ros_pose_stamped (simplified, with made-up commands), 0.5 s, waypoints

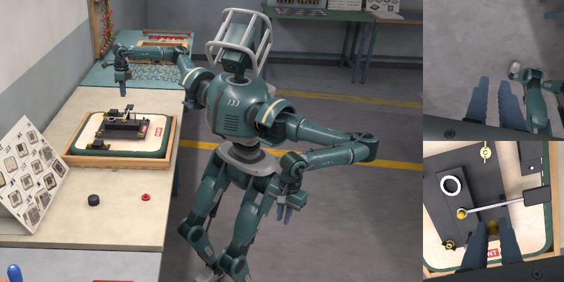R 181 -596 238, 0 1 -100, -71 -70 -1, 15. L 295 453 187, -1 -1 -100, 11 -99 1, 14. Base. Camera 1181 964 1030, -63 -60 -50, -71 71 4
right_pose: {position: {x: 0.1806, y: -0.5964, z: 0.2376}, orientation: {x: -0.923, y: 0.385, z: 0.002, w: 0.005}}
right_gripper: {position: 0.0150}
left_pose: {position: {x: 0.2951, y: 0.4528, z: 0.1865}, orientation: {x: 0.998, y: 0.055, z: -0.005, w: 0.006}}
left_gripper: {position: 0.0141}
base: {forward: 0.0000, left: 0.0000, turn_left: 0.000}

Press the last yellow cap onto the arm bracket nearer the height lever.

right_pose: {position: {x: 0.1413, y: -0.6773, z: 0.1495}, orientation: {x: -0.923, y: 0.385, z: 0.001, w: 0.002}}
right_gripper: {position: 0.0000}
left_pose: {position: {x: 0.2954, y: 0.4528, z: 0.1866}, orientation: {x: 0.998, y: 0.055, z: -0.005, w: 0.006}}
base: {forward: -0.0001, left: -0.0001, turn_left: 0.000}
